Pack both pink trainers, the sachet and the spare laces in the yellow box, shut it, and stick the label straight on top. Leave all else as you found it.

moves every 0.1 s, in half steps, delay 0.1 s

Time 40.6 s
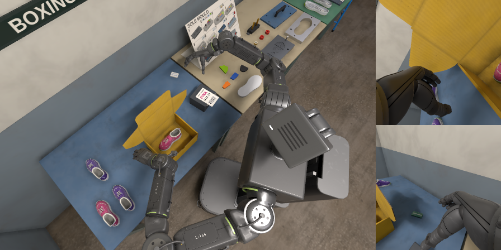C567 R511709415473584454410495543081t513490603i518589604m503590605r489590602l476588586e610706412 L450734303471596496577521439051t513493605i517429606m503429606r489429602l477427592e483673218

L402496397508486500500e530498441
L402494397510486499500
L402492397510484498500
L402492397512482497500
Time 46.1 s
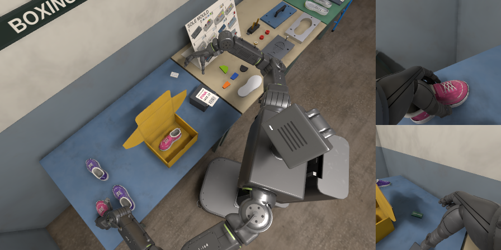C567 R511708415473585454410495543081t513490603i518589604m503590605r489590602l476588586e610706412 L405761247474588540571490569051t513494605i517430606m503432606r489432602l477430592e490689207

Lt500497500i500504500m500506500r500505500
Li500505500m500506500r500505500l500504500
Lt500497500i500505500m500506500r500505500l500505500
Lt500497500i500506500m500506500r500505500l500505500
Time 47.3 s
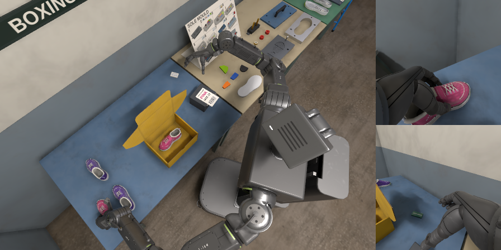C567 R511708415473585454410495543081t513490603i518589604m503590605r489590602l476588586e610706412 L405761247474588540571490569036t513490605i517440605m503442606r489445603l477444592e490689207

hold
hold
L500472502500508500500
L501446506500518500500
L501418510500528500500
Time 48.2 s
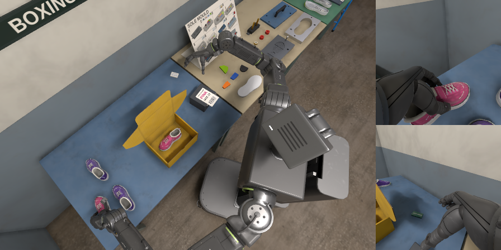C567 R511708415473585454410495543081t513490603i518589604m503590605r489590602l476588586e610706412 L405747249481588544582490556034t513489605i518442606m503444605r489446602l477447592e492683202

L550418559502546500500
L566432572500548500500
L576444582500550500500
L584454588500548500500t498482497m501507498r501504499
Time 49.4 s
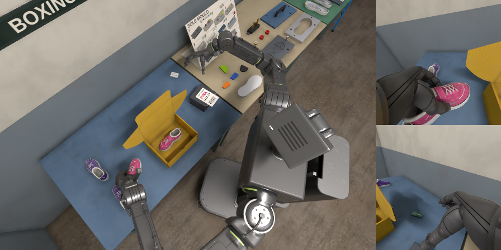C567 R511708415473585454410495543081t513490603i518589604m503590605r489590602l476588586e610706412 L442723288517588545598489483033t513489605i518442605m503444606r490446603l477447592e494673199

L604496599502548500500e470496545
L604502599501548498500
L603506598500548498500
L605514595500548500500
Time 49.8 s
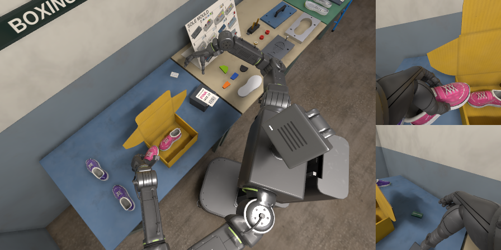C567 R511709415473585454410495543081t513490603i518589604m503590605r489590602l476588586e610706412 L459723305528588539590490458033t513489605i518442605m503444606r490446603l477447592e489672206

L604520593500548500500
L601524588502546500500e466512579
L593524582502542500500e471508580
L579522567502536500500
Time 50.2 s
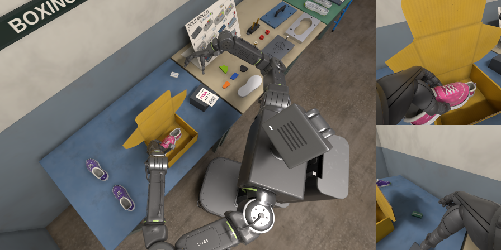C567 R511708415473585454410495543081t513490603i518589604m503590605r489590602l476588586e610706412 L475726320537588529576489435033t513489605i518442605m503444606r490446603l477447592e483674217

L563518552500528500500
L541510531
L522504515500508500500
hold
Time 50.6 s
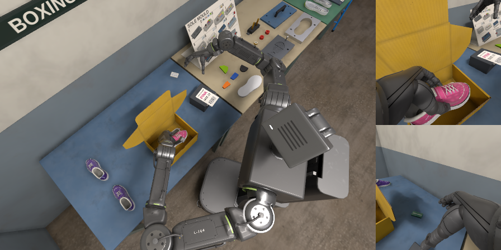C567 R511709415473585454410495543081t513490603i518589604m503590605r489590602l476588586e610706412 L486729330542588522563489423033t513489605i518442605m503444606r490446603l477447592e480675227

hold
hold
L501522498t500482497m500508497
L501548498
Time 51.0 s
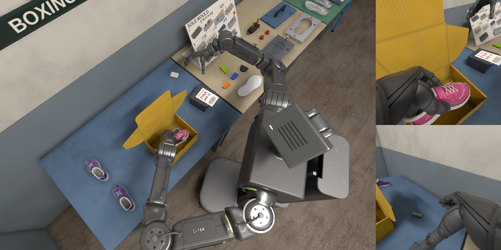C567 R511709415473585454410495543081t513490603i518589604m503590605r489590602l476588586e610706412 L487729330542588522562489423033t513489605i518442605m503444606r490446603l477447592e480675228

L503576495
L503594495
L503602495
L505602497e505556513
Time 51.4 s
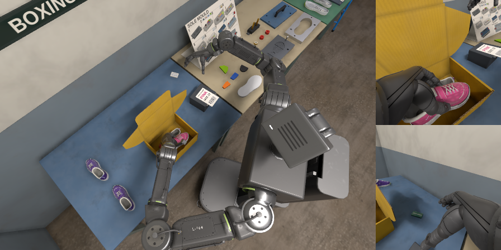C567 R511709415473585454410495543081t513490603i518589604m503590605r489590602l476588586e610706412 L487742330543588522562489423033t513489605i518442605m503444605r490446602l477447592e480682229

L503590497
L503576497
L503560497
L503546497
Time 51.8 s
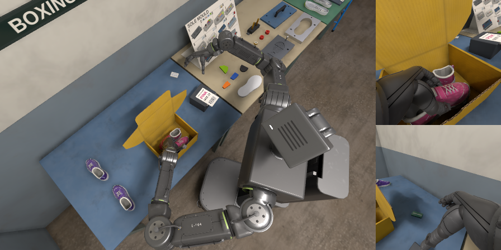C567 R511709415473585454410495543081t513490603i518589604m503590605r489590602l476588586e610706412 L488756330543588522562489423033t513489605i518442605m503444605r490446602l477447592e481690231

L501528496
hold
hold
L501502498
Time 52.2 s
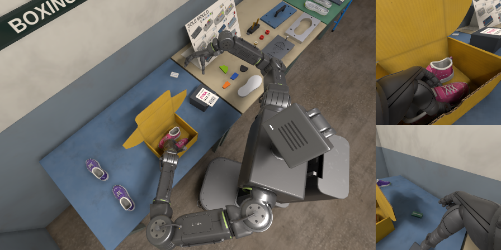C567 R511709415473585454410495543081t513490603i518589604m503590605r489590602l476588586e610706412 L488761330542588522562489423033t513489605i518442605m503444605r490446602l477447592e482694231

Lt498481497i499508498
hold
R493506506506500499500t500504501i500496501m500495500r500495500l500497502 Lt499490499i500504499m501504499r500502499
R480520519513498495500t500510503i500495502m500497501 Lt501500500i501500500m500500501r500499500
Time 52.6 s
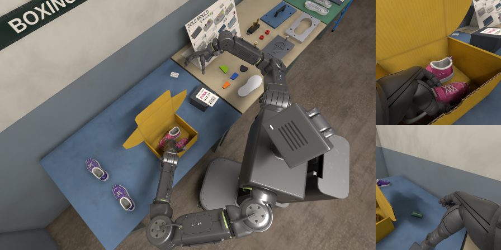C567 R511709415473585454410495543081t513490603i518589604m503590605r489590602l476588586e610706412 L488761330542588522562490423033t513489605i517442605m503444605r490447602l477447592e482694231

R460536539524496490500t500501500i500499500m500498500r500499500l500499501 L500486500t500501500i500499500m500499500l500499500
R444552556533494485500t500501500i500499500m500498500r500499500l500499501 L500462500t500501500i500498500m500498500r500498500l500498500
R435564570541494481500e441438536 L495432503t500501500i500498500m500498500r500497500l500497500
R433572579545494480500e421480522 L486404512t500502500i500497500m500497500r500497500l500496500e486438503
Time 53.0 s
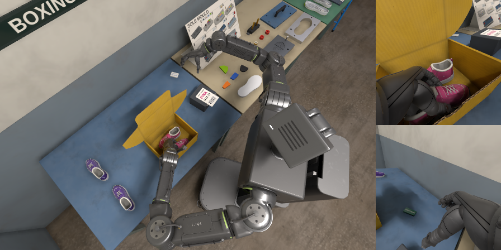C567 R504715422480591464408495539079t513494604i518585605m503586605r490586602l476585587e607699416 L488758330542588522563489423038t513492605i518441605m503442606r490445602l477446592e482693231

R434576581548494479500 L477390514503498497500t500506500i500489500m500488500r500488500l500489500e487430505
R431582577548494479500 L469382514507494494500t500503500r500487500l499484500
R429590572548494479500 L465398501514486488500t500499500i500493500l500487500
R432598565548492479500 L466426482518480483500t500496500r500494500
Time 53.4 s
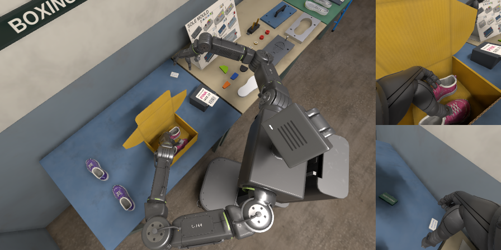C567 R494729436492599487406497535078t513494604i518585605m503585605r490585602l476584588e593699418 L484741333543587525564490424052t513496605i518431606m503432606r490433603l477432592e480683231

R440604555546492480500 L463452460524474480500l500498500
R450608546545494482500 L457464443525470477500t499498500
R461600535538494486500 L442470428527468477500
R471586526530496488500 L430474419527468475500
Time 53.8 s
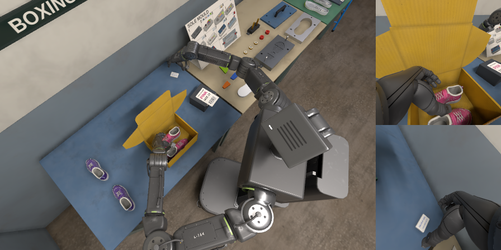C567 R484746447503599511405499531078t513494604i518585605m503585605r490585602l476584588e578707414 L477732327548577542573491433049t513492605i518430606m503430606r490429603l477428592e482681221

R481564515523496492500 L424482420525470477500
R489536507 L424498429523472478500
L434510443520474482500
L445518456517478485500
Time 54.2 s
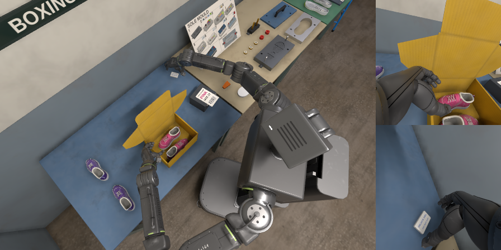C567 R481755450507597523404500529078t513494604i518585605m503585605r490585602l476584588e572711411 L465729316549564559582489444049t512492605i518430606m503430606r490429603l477428592e488684208

L463516470512484489500
L479508483
hold
hold
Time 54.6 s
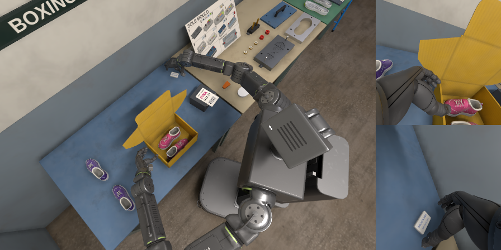C567 R481756450507597523404500529078t513494604i518585605m503585605r490585602l476584588e572711411 L459731312547557567586487451049t512492605i518430606m503430606r490429603l477428592e491688205

hold
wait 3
L504500501e495492505
Le495492505
hold
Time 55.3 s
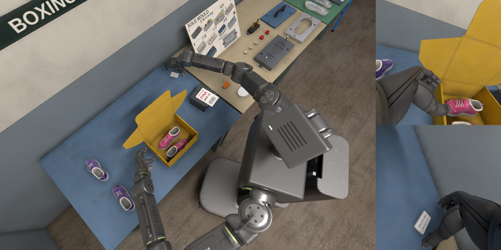C567 R481756450507597523404500529078t513494604i518585605m503585605r490585602l476584588e572711411 L459732311547557567586487451049t512492605i518430606m503430606r490429603l477428592e491688205

L502498500
hold
hold
R501520504t500505500i500495500m500495500r500495500l500498501
R501540510
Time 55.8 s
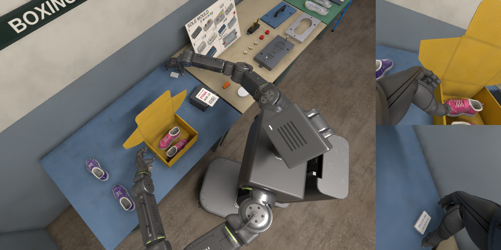C567 R481756450507597523404500529078t513495604i518584605m503585605r490585602l476584588e572711411 L459731312547557568586487451049t512492605i518430606m503430606r490429603l477428592e491687205

R501554512t500501500i500499500m500501500l500497501
R501556510t500510501i500495501m500498500l500498501
R504548507t500501500i500499500m500499500
R503540503
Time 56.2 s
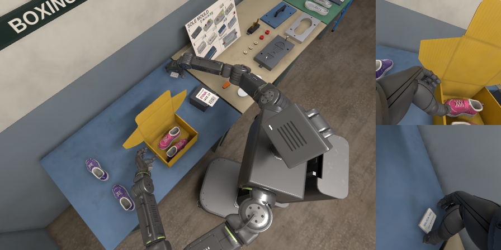C567 R481764452507597523404500529066t513502605i518579606m503581605r490580602l476582589e570713409 L459731312547557567586487451049t512492605i518430606m503430606r490429603l477428592e491687205

R504524501t500496499
R502512500
hold
hold
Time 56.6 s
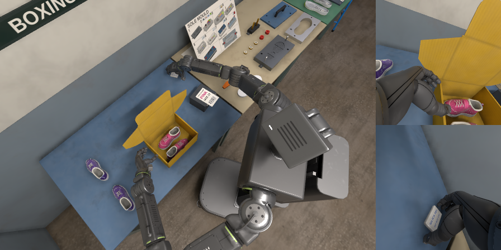C567 R481769453507597523404500529068t513499604i518579605m503580605r490580602l476581589e569715408 L459731312547557568586487451049t512492605i518430606m503430606r490429603l477428592e491687205

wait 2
Rt500506500i500495500m500495500r500495500l500497501
R502500500
Rt500506500i500495500m500495500r500495500
Rt500506500i500495500m500495500r500495500l500495502
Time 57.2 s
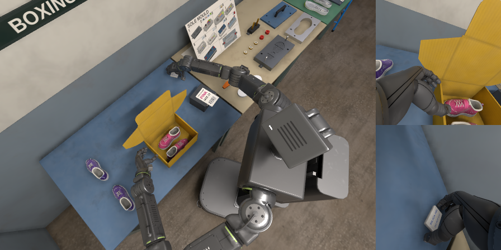C567 R481769453507597523404500529061t513503604i518576605m503577605r490577602l476579590e569715408 L459731312547557568586487451049t512492605i518430606m503430606r490429603l477428592e491687205

Rt500506500i500495500m500495500r500495500l501491501
Rt500505500i500495500m500495500r500495500
Rt500505500i500495500m500495500r500495500l500495500
Rt500505500i500495500m500495500r500495500l500496500
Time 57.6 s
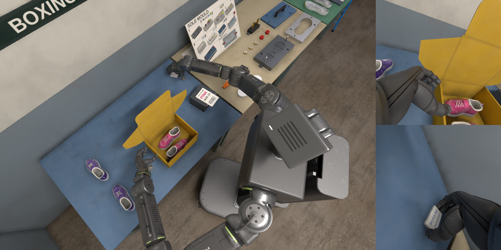C567 R481769453507597523404499529050t513509604i517572605m503571606r490571602l477570592e569715408 L459731312547557568586487451049t512492605i518430606m503430606r490429603l477428592e491687205

Rt500499500i500495500m500500499r500495500l500495500
Rt500501500i500499500m500499499l500497500
Rt500506500i500498500m500498500
Rt500512499i500496500m500497500
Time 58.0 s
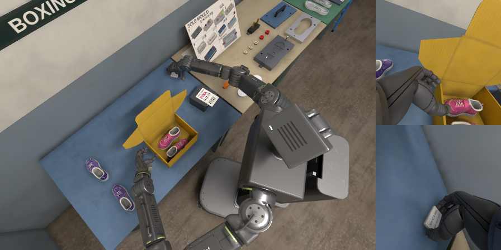C567 R481769453507597523404499529048t513509604i517570605m503569605r490565602l477565592e569715408 L459731312547557568586487451049t512492605i518430606m503430606r490429603l477428592e491687205

Rt500513499i500494500m500496500
hold
Ri500492499m500494499r500498500l500499500
Rt501511498m500493499
R503486495i500492499
R505464488500498498500
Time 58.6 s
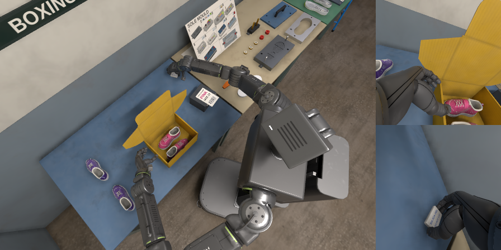C567 R481769453507597523404500529044t513512604i517569605m503568605r490563602l477565592e569715408 L459731312547557568586487451049t512492605i518430606m503430606r490429603l477428592e491687205

R514440474498496500500
R527426452497490503500
R539424428495484505500
R549424407494476508500
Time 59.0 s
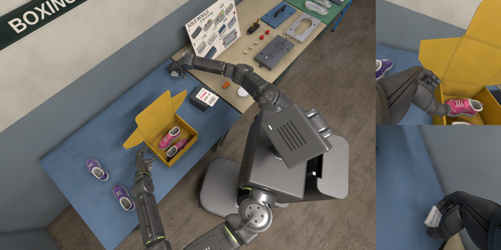C567 R483760448505597523403499526043t513512604i517568605m503568605r490563602l477565592e574713410 L459731312547557567586487451049t512492605i518430606m503430606r490429603l477428592e491687205

R557428393490472511500
R562430385490470511500
R565434384488468511500
R569440383488466511500e589408527
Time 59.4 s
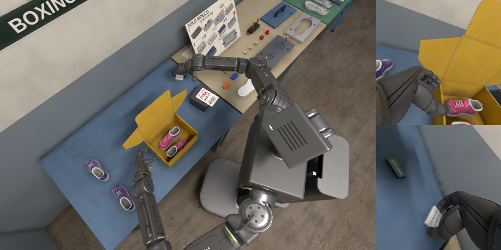C567 R492749432496598519401494512043t513512604i517568605m503568605r490563602l477565592e589707415 L459731312547557567586487451049t512492605i518430606m503430606r490429603l477428592e491687205

R576446384486464512500
R582450384486462512500
R586456383487458514500e541278514
R590462382485456514500e520276497
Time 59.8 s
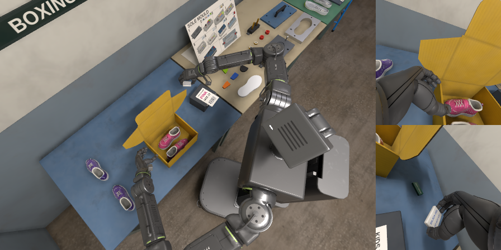C567 R503740414486598513401487493043t513512604i517568605m503568605r490563602l477565592e604689419 L459731312547557567586487451049t512492605i518430606m503430606r490429603l477428592e491687205

R593470379483454513500e516320482
R591474380481456513500
R571478375483458513500
R541482368485462512500
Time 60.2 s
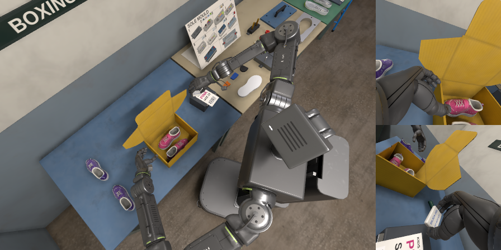C567 R516735395476597501407478470043t513512604i517568605m503568605r490563602l477565592e608659418 L458731312547557568586487451049t512492605i518430606m503430606r490429603l477428592e491687205

R501490366488468509500
R463496369492476508500
R433500381493484506500
R415502392e438752491
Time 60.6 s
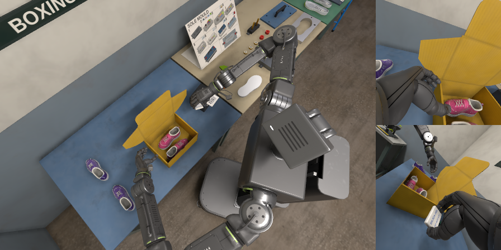C567 R515734374472596491415471457043t513512604i517568605m503568605r490563602l477565592e608665419 L459731312547557568586487451049t512492605i518430606m503430606r490429603l477428592e491687205

R404504399t499512499
R396502401
R393502403
R396502407
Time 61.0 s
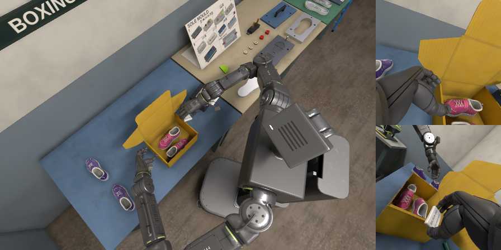C567 R500735358472595488416469455043t512512604i517568605m503568605r490563602l477565592e596704416 L459731312547557567586487451049t512492605i518430606m503430606r490429603l477428592e491687205

R407502418500498502500
R425502432
R449502453t502511498m500497499
R471502474
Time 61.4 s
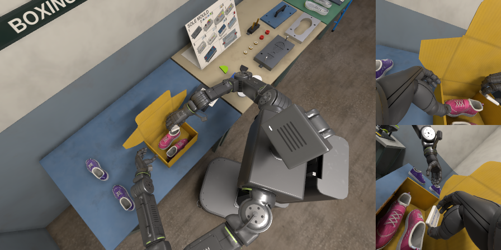C567 R485736345472595488416469455042t512513604i518569605m503566605r490563602l477565592e576721405 L458732311547557568586487451049t512492605i518430606m503430606r490429603l477428592e491687205

hold
hold
hold
R502498500
R502500500502500500500
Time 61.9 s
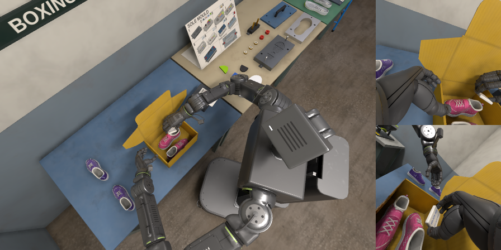C567 R482736343471595488416469455042t513513604i518569605m503566605r490563602l477565592e571724402 L459731311547557568586487451049t512492605i518430606m503430606r490429603l477428592e491687205

R503506503507502496500
R503516505514504490500
R502526510520506482500
R503534512526506479500
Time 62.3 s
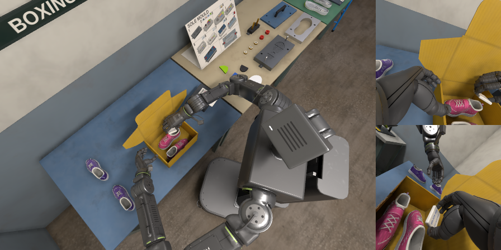C567 R482737344474596493415474454042t513513604i518569605m503566605r490563602l477565592e570723402 L459731311547557568586487451049t512492605i518430606m503430606r490429603l477428592e491687205

R501538512529506476500
R501538512529506476500e459488492
R502538510524506480500e461480500
R502540508519506485500e468476506
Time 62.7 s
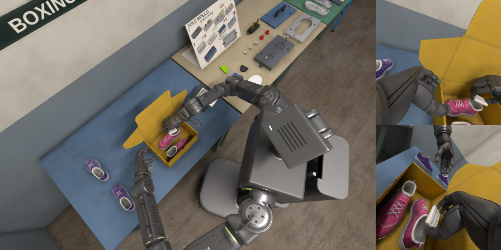C567 R483744346487599509411492455042t513513604i518569605m503566605r490563602l477565592e564723400 L458731311547557568586487451049t512492605i518430606m503430606r490429603l477428592e491687205

R503540505512504491500e482480509
R503536503e491486506
R502524501
hold
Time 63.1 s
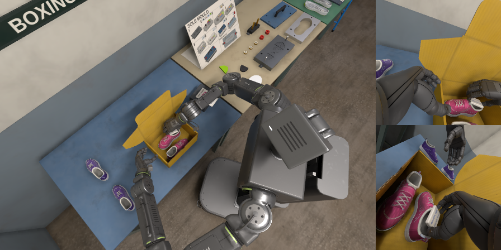C567 R483750347492598516410500456042t513513604i518569605m503566604r490563602l477565592e561720401 L459731311547557568586487451049t512492605i518430606m503430606r490429603l477428592e491687205

hold
R502506500
hold
hold
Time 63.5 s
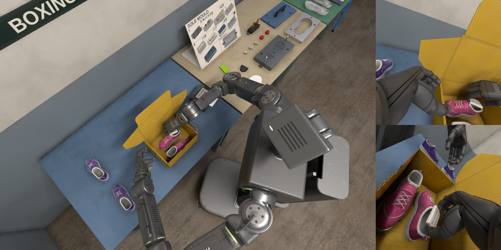C567 R483751347492598516410500456042t513513604i517569605m503566604r490563602l477565592e561719402 L459731311547557568586487451049t512492605i518430606m503430606r490429603l477428592e491687205

hold
R502498500
hold
hold
hold
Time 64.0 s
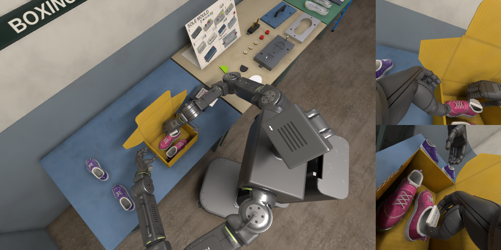C567 R483751347492598516410500456042t513513604i517569605m503566604r490563602l477565592e561719401 L459731311547557568586487451049t512492605i518430606m503430606r490429603l477428592e491687205

Rt501510499m501498500
Rt501504500i500497500m500499500
Rt500499500i500501500m499500500
Rt500499500m500501500r500501500l500501500
Rt500499500i500502500m500502500r500502500l500502500
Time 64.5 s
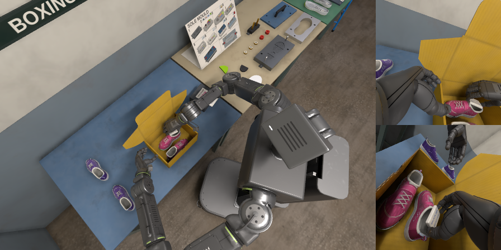C567 R483751347492599516410500456043t513512604i518570605m503566605r490563602l477565592e561719401 L459731311547557568586487451049t512492605i518430606m503430606r490429603l477428592e491687205

Rt500498500i500502500m500503500r500503500l500503500
Rt500496500i500504500m500505500r500505500l500505500
Rt500492500i500506500m500507500r500511500l500509500
Rt500494500i500503500
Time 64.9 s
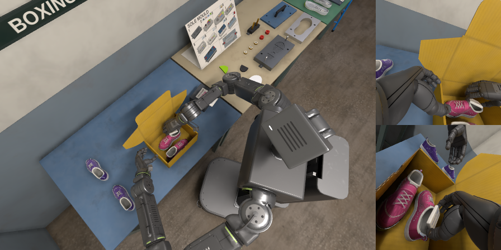C567 R483751347493599516410500456049t513509604i518572605m503569605r490566602l477568592e561719401 L459731311547557568586487451049t512492605i518430606m503430606r490429603l477428592e491687205

hold
Rl500502499
R504480499
R506454499499500502500e488470518
